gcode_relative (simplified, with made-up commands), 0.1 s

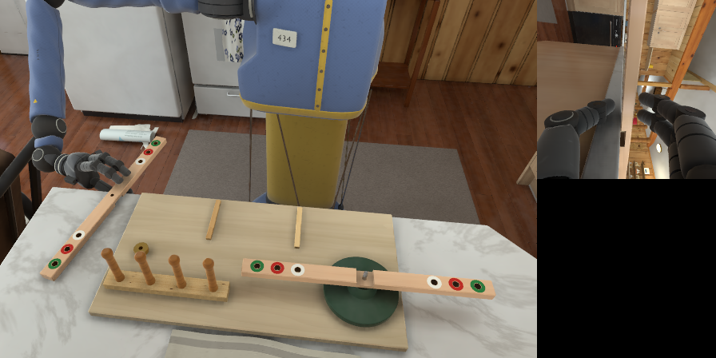R 505 -422 7, 22 97 4, -2 -4 100, 36, tips 0 -30 176, 15 29 178, -15 29 178. Base. Camera 1133 89 764, -68 -13 -72, -19 98 0

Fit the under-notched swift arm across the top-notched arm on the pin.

G91 G1 X-0.6 Y-0.3 Z0.4 A-2.9 B0.5 C-0.5 S54.1
